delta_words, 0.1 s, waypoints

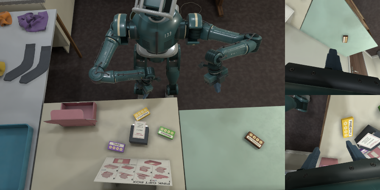R -81 1329 545, -29 94 -17, 51 1 -86, 76. L 334 1073 445, 26 87 -43, 86 0 52, 0. Base. Camera 1512, -5 93 37, 100 5 0

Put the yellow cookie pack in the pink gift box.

R right 0 tipaway 0 L left 1 tipaway 0 open 1 B501530500
